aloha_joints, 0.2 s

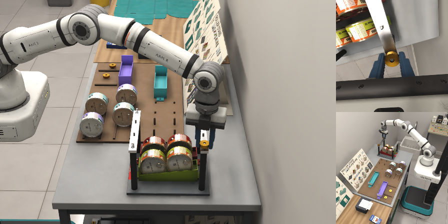R joints 22 59 51 0 70 80, 729 -270 189, 0 0 -100, 98 -21 0, 27. Torso joints 610. Base. Camera 616 -1439 1044, 0 84 -54, 100 0 1
[0.384, 1.027, 0.897, 0.001, 1.222, 1.399, 0.25, 0.610, 0.000, 0.000, 0.000]

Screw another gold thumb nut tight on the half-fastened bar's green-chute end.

[0.385, 1.027, 0.897, 0.003, 1.221, 1.852, 0.21, 0.610, 0.000, 0.000, 0.000]
